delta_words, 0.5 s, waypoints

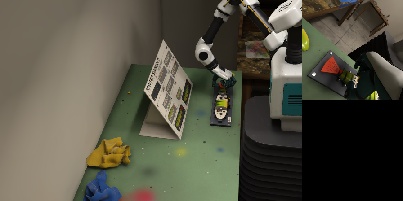R 297 1174 1532, -1 99 -10, 98 -1 -18, 23, tips 16 20 107, 17 73 107, 7 43 74, -10 40 66, -21 39 59. Base. Camera 1226, -3 63 78, 100 5 0

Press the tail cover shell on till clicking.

R up 1 tipaway 0 close 7t501505500i501496501m500500500r500500500l500500500 B500500500
